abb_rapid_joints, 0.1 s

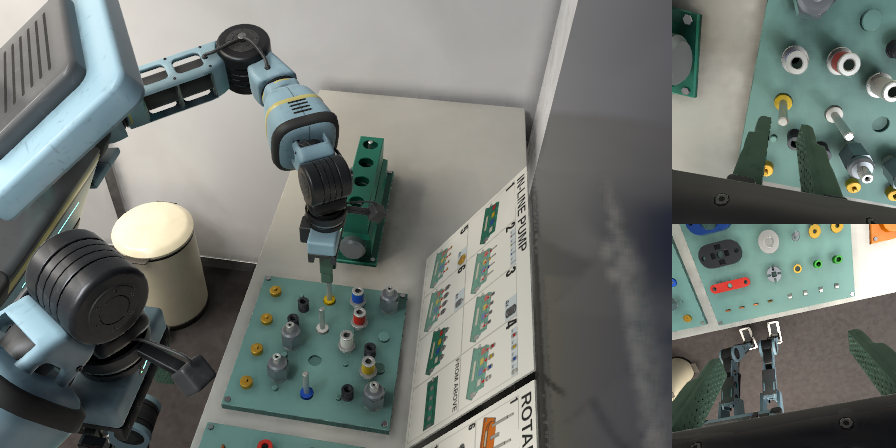R joints 151 52 -87 103 -61 114 -123, 423 -280 378, 0 0 -100, 0 -100 0, 110. L joints 127 42 -108 101 95 -77 58, 518 215 88, 1 0 -100, 0 -100 0, 25. Torso joints 404. Base. Camera 675 -589 982, -13 71 -69, 99 17 -1
T_ROB_R: MoveAbsJ [150.9,52.3,-86.7,102.8,-61.3,113.8,-122.7], vmax, fine, tool0;
T_ROB_R: g_MoveTo 110.0;
T_ROB_L: MoveAbsJ [127.2,41.7,-108.1,101.0,95.0,-77.2,57.8], vmax, fine, tool0;
T_ROB_L: g_MoveTo 24.6;
Set_torso [403.5];
Set_base [0.0,0.0,0.0];

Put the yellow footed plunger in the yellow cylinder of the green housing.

T_ROB_L: MoveAbsJ [125.6,41.6,-108.5,100.6,93.6,-76.0,57.7], vmax, fine, tool0;
Set_base [0.0,0.1,0.0];
